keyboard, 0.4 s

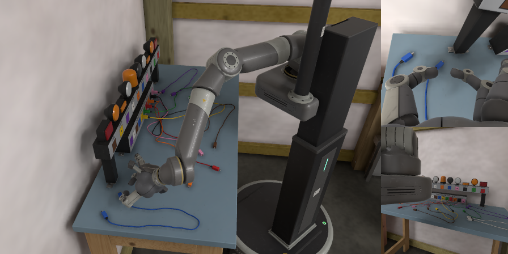R -227 881 813, -70 64 32, 29 -15 94, 26, tips 0 -26 158, 30 125 156, 0 23 160, -30 125 157. Base. Camera 1778, 0 60 80, 100 0 0

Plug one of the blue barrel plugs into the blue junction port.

> a6 f5 s11 e5 x1
